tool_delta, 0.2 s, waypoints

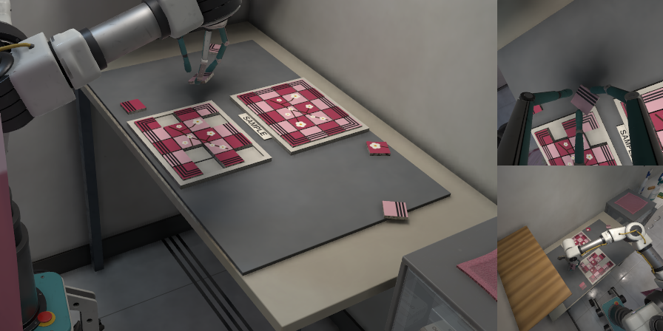R -77 845 1568, -16 98 9, 90 18 -40, 46, tips 0 -25 199, 28 14 199, -29 15 199. Base. Camera 922, 3 58 81, 100 -6 0

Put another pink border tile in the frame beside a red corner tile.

R431495502491493453486t500500500i495499499m506499499 B500500500
